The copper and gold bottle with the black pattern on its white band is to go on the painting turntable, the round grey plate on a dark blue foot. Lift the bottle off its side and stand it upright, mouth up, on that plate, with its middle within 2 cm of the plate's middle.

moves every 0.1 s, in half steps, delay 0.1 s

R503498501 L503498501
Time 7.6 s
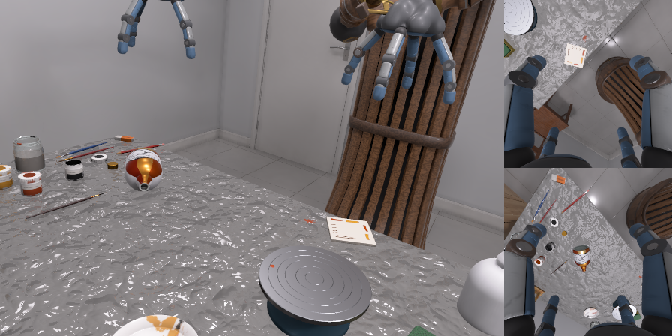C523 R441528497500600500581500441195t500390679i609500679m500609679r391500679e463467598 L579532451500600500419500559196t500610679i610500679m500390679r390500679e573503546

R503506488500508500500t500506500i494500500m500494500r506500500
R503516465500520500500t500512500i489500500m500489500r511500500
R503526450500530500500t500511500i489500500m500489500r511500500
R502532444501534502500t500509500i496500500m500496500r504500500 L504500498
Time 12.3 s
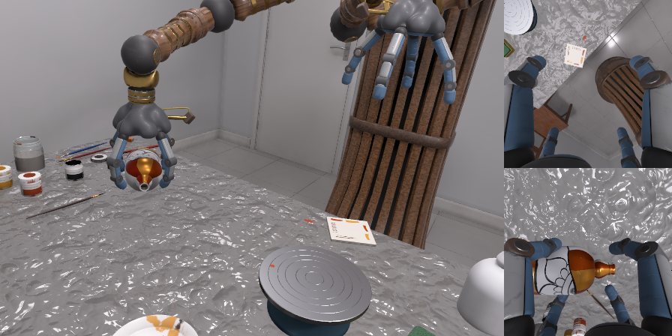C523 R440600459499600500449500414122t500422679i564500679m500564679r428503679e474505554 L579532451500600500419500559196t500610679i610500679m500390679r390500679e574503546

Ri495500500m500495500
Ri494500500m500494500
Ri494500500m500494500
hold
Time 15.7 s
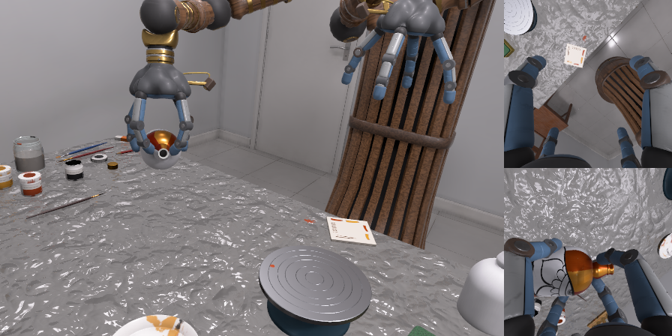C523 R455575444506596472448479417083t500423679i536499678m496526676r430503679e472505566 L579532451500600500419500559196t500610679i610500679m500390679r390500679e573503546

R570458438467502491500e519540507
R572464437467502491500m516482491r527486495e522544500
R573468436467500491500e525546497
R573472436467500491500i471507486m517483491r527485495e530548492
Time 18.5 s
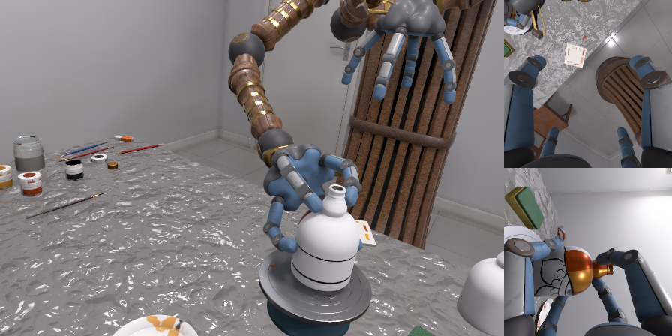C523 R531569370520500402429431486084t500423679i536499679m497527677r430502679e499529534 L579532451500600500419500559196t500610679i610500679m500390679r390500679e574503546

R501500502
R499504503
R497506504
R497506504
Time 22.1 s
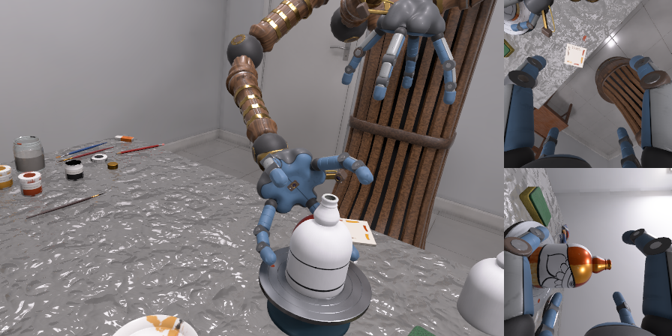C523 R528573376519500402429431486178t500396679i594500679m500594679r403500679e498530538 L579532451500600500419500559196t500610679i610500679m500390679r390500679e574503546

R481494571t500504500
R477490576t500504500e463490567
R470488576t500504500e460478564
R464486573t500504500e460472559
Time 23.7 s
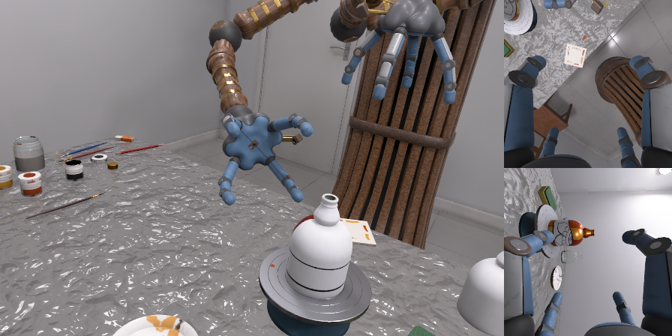C523 R510567408520500402429431486169t500405679i594500679m500594679r405500679e481523571 L579532451500600500419500559196t500610679i610500679m500390679r390500679e574503546

R503498501
hold
hold
hold
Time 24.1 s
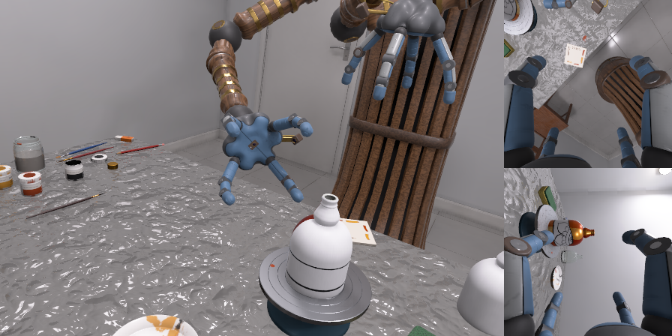C523 R510567409520500402429431486169t500405679i594500679m500594679r405500679e481523571 L579532451500600500419500559196t500610679i610500679m500390679r390500679e574503546

done
